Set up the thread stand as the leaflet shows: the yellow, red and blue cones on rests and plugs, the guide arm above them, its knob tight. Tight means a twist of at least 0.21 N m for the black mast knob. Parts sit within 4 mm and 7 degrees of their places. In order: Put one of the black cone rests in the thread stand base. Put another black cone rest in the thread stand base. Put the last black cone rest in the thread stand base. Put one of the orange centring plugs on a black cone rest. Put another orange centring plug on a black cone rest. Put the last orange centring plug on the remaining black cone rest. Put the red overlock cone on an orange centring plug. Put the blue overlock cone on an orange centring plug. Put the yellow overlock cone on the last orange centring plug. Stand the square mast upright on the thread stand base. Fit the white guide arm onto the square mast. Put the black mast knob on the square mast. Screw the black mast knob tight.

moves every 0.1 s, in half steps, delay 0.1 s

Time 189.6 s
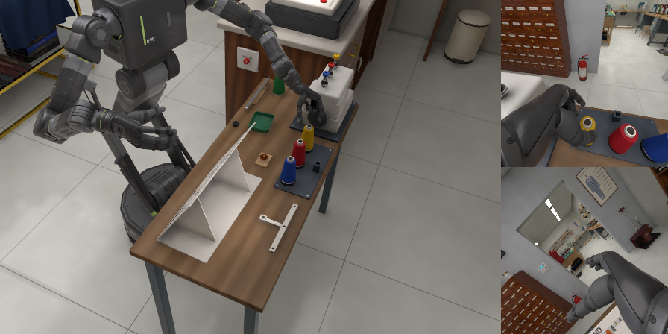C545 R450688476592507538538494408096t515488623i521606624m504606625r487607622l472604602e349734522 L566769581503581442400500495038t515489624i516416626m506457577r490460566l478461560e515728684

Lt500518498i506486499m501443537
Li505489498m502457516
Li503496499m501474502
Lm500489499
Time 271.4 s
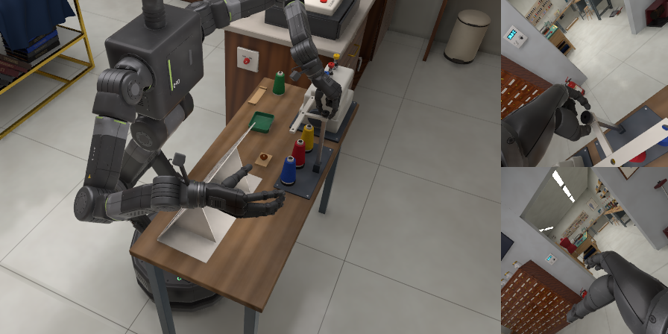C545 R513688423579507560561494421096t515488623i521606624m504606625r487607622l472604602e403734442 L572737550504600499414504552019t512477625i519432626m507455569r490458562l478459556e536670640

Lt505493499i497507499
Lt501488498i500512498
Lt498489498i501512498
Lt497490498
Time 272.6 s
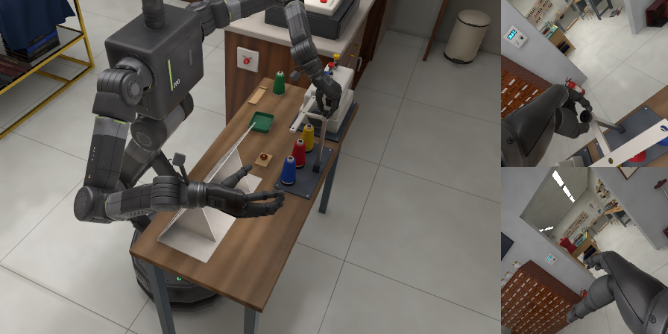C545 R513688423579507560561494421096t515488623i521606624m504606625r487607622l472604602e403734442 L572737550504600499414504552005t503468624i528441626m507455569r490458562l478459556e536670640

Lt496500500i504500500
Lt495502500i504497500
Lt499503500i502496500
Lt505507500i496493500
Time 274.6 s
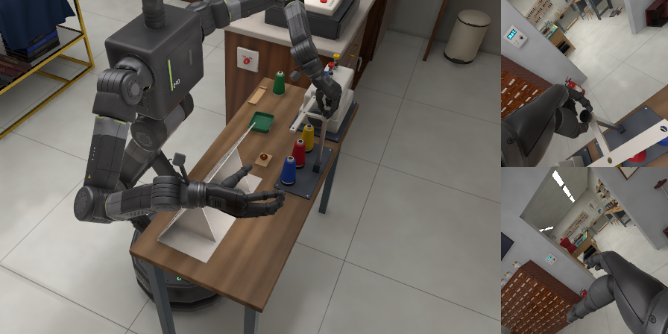C545 R513688423579507560561494421096t515488623i521606624m504606625r487607622l472604602e403734442 L572737550504600499414504552003t503467624i529442626m507455569r490458562l478459556e536670640

Lt495502500i504498500
Lt496504500i503496500
Lt502506500i499494500
Lt510509500i491492500
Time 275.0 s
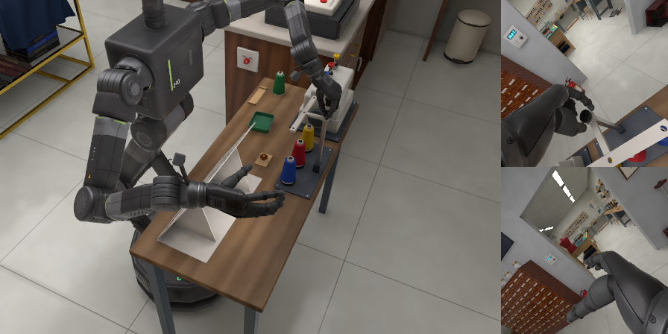C545 R513688423579507560561494421096t515488623i521606624m504606625r487607622l472604602e403734442 L572737550504600499414504552007t498469624i532440626m507455569r490458562l478459556e536670640

Lt516508500i485493500
Lt515506500i486495500
Lt509499500i492502500
Lt504492499i498508499
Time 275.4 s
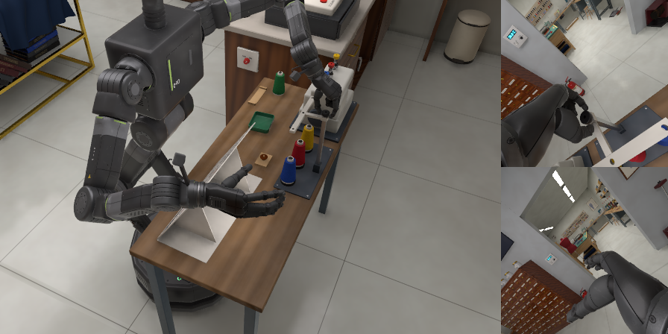C545 R513688423579507560561494421096t515488623i521606624m504606625r487607622l472604602e403734442 L572737550504600499414504552019t516477624i516432626m507455569r490458562l478459556e536670640

Lt501487498i501513498
Lt498489498i501512497
hold
Lt497490498i503511497
Lt496489498i504511497
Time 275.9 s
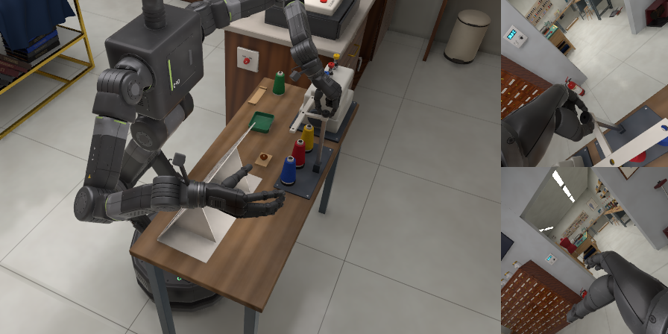C545 R513688423579507560561494421096t515488623i521606624m504606625r487607622l472604602e403734442 L572737550504600499414504552013t515473624i515436626m507455569r490458562l478459556e536670640

Lt495488498i505512497
Lt495487498i505513497
Lt497486498i505513497
Lt498486498i503513497
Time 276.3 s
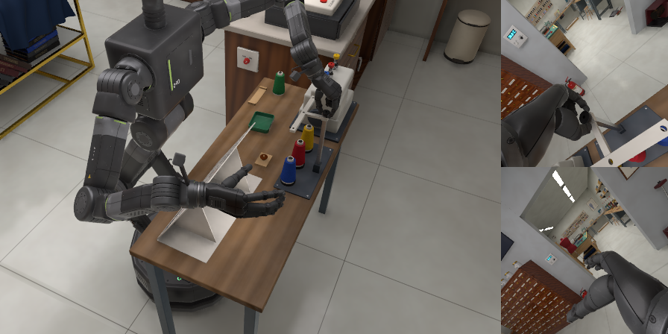C545 R513688423579507560561494421096t515488623i521606624m504606625r487607622l472604602e403734442 L572737550504600499414504551010t509472625i521438626m507455569r490458562l478459556e536670640

Lt500486499i501513497
Lt496498500i503502500
Lt496501500i504499500
Lt495503500i504497500
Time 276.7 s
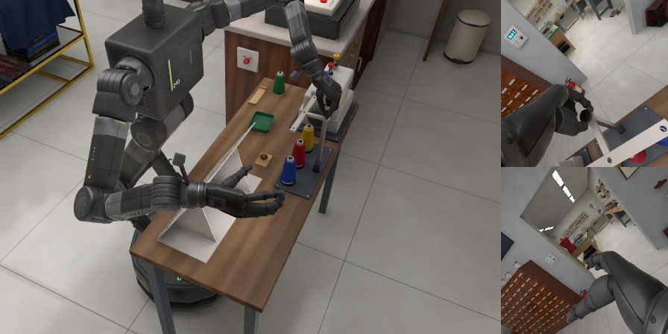C545 R513688423579507560561494421096t515488623i521606624m504606625r487607622l472604602e403734442 L572737550504600499414504552003t501467625i529442626m507455569r490458562l478459556e536670640

Lt499505500i501496500
Lt506507500i494493500
Lt514508500i486492500
Lt517507500i485494500
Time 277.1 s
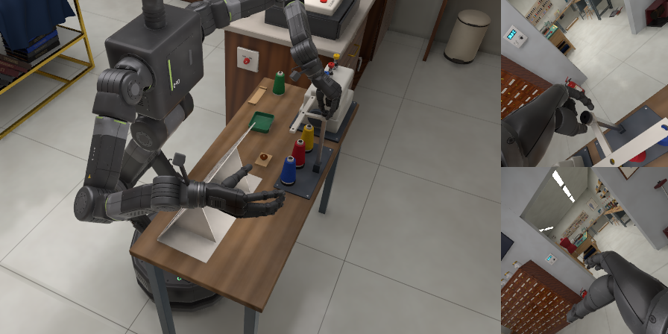C545 R513688423579507560561494421096t515488623i521606624m504606625r487607622l472604602e403734442 L572737550504600499414504552010t500471625i530438626m507455569r490458562l478459556e536670640

Lt512502499i489499499
Lt506495499i496506499
Lt502489498i500511498
Lt501487498i502512498
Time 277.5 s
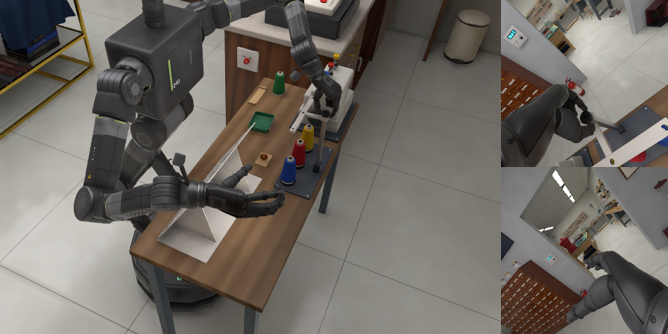C545 R513688423579507560561494421096t515488623i521606624m504606625r487607622l472604602e403734442 L572737550504600499414504552016t517476624i515434625m507455569r490458562l478459556e536670640

Lt498490498i502511497
Lt497490498
Lt495490498i503511497
Lt495489498i505512497
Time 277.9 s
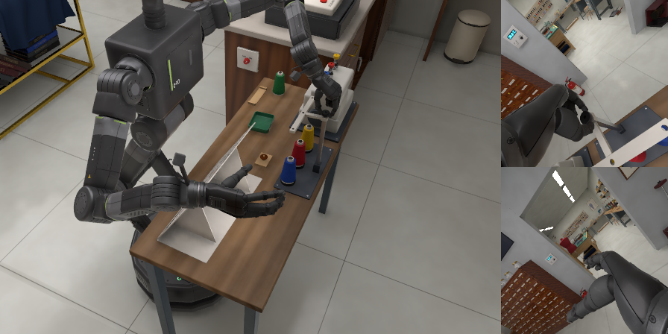C545 R513688423579507560561494421096t515488623i521606624m504606625r487607622l472604602e403734442 L572737550504600499414504552013t514473624i516436626m507455569r490458562l478459556e536670640

Lt495487498i506512497
Lt496486498i505513497
Lt497486498i503513497
Lt499486499i501513497
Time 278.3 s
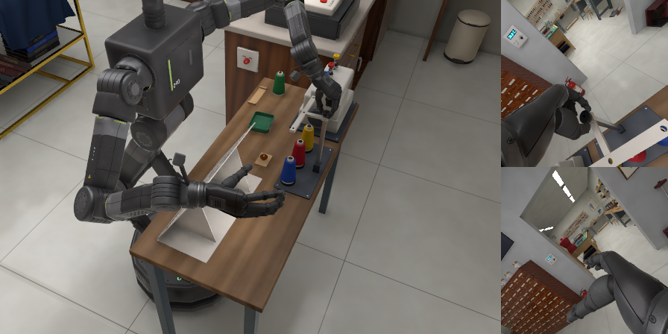C545 R513688423579507560561494421096t515488623i521606624m504606625r487607622l472604602e403734442 L572737550504600499414504552007t505469624i526440626m507455569r490458562l478459556e536670640

Li499512497
Lt497500500i504500500
Lt496503500i505497500
L499500502t497504500i503496500
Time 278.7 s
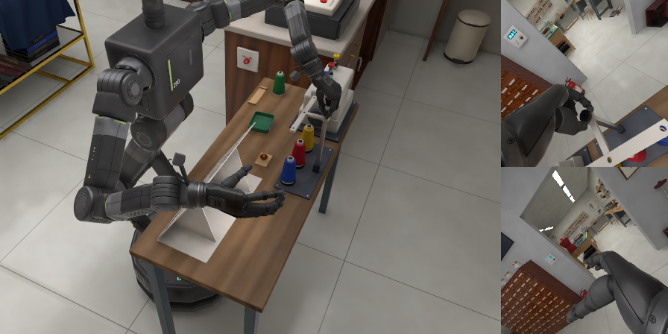C545 R513688423579507560561494421096t515488623i521606624m504606625r487607622l472604602e403734442 L572737550504600499414504552003t501467625i530442626m507455569r490458562l478459556e536670640

Lt502507500i497493500
Lt511508500i489492500
Lt516508500i484493500
Lt514504500i487497500
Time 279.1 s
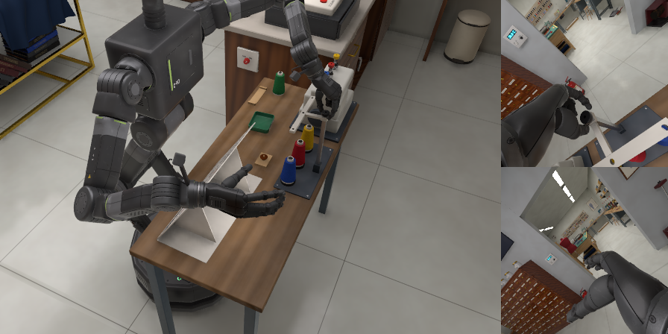C545 R513688423579507560561494421096t515488623i521606624m504606625r487607622l472604602e403734442 L572737550504600499414504552017t509476625i522432626m507455569r490458562l478459556e536670640

Lt508498499i493503499
Lt503491498i499510498
Lt501487498i501513498
Lt498489498i502512498
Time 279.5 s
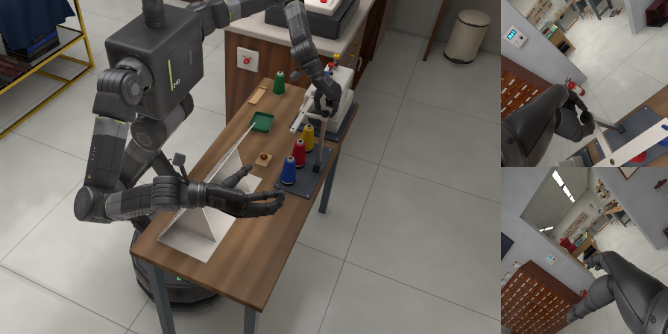C545 R513688423579507560561494421096t515488623i521606624m504606625r487607622l472604602e403734442 L572737550504600499414504552013t517473624i515435625m507455569r490458562l478459556e536670640

hold
Lt496490498i503511497
Lt496489498i505512497
Lt495488498i505512497
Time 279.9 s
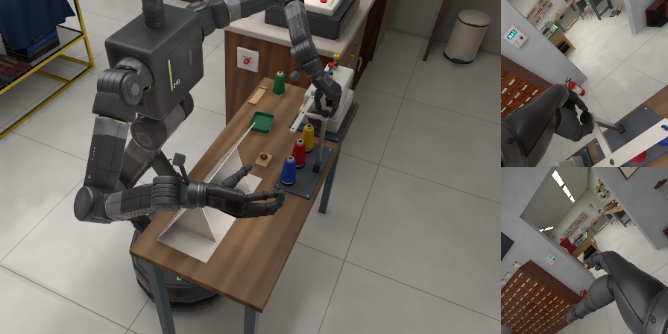C545 R513688423579507560561494421096t515488623i521606624m504606625r487607622l472604602e403734442 L572737550504600499414504552013t514473625i516436626m507455569r490458562l478459556e536670640

Lt496487498i505513497
Lt497486498i504513497
Lt499486498
Lt500486498i500512496
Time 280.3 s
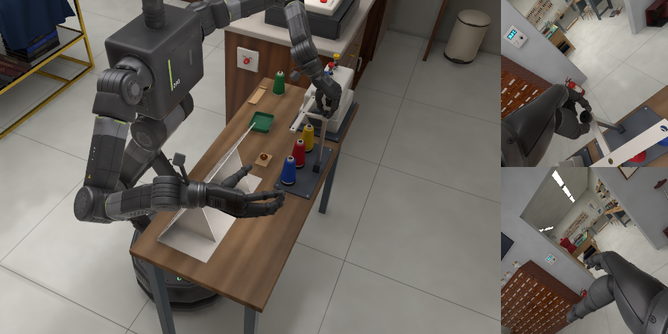C545 R513688423579507560561494421096t515488623i521606624m504606625r487607622l472604602e403734442 L572737550504600499414504552007t505470624i526440626m507455569r490458562l478459556e536670640

Lt496498500i503502500
Lt495501500i505499500
Lt496503500
Lt500505500i500495500
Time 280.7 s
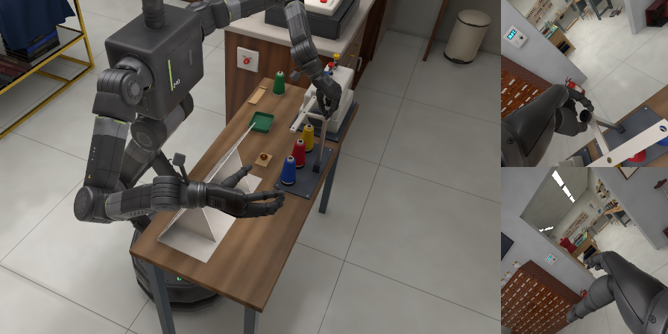C545 R513688423579507560561494421096t515488623i521606624m504606625r487607622l472604602e403734442 L572737550504600499414504552006t499468624i532441626m507455569r490458562l478459556e536670640

Lt508508500i492492500
Lt515508500i486492500
Lt516506500i485494500
Lt511500499i491500499
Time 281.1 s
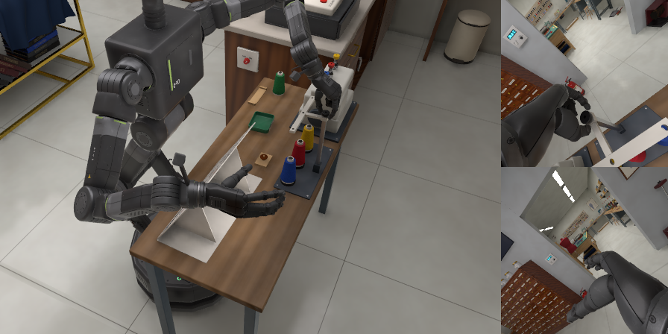C545 R513688423579507560561494421096t515488623i521606624m504606625r487607622l472604602e403734442 L572737550504600499414504552018t512477625i519432626m507455569r490458562l478459556e536670640

Lt505493499i497507499
Lt502488498i501512498
Lt498489499i502513498
Lt497490498
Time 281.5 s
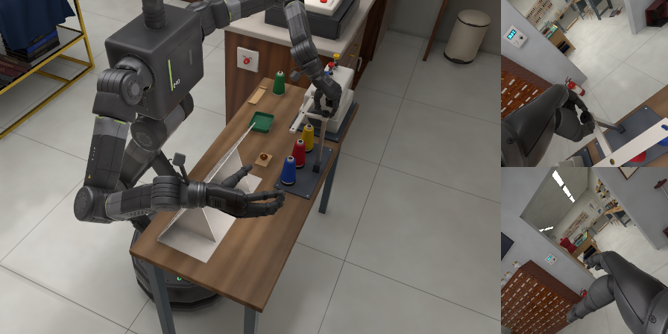C545 R513688423579507560561494421096t515488623i521606624m504606625r487607622l472604602e403734442 L572737550504600499414504552013t517473624i515435626m507455569r490458562l478459556e536670640

Lt496490498i502511497
Lt496489498i503511497
Lt496488498i505512497
Lt496487498i506512497
